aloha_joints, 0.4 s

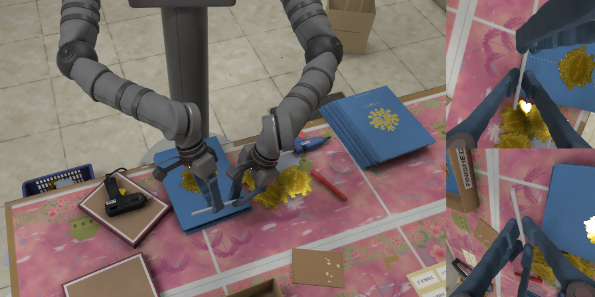R joints 67 7 -72 66 -146 81 88, 676 74 122, 32 29 -90, -75 -51 -43, 5. L joints 59 25 -54 69 -142 102 -62, 653 130 111, 6 -33 -94, -90 -43 9, 4. Camera 1278 51 1109, -62 4 -78, 5 100 1
[1.033, 0.428, -0.942, 1.205, -2.477, 1.782, -1.081, 0.04, 1.167, 0.118, -1.256, 1.152, -2.545, 1.412, 1.529, 0.04]

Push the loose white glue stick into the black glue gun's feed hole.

[1.033, 0.428, -0.942, 1.205, -2.476, 1.783, -1.081, 0.24, 1.167, 0.118, -1.256, 1.152, -2.545, 1.412, 1.529, 0.00]
